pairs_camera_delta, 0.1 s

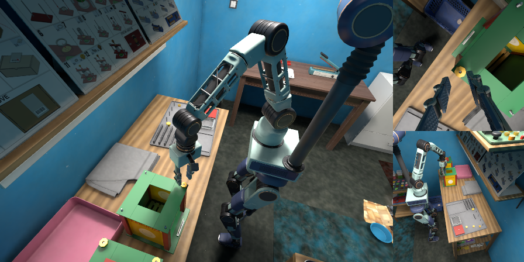R -49 181 784, -7 73 68, -80 37 -48, 36. Base. Camera 928, 7 -73 -68

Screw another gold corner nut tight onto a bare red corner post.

position x=-5 y=-25 z=+43 rotation rx=-0.3 ry=+6.8 rz=+7.4
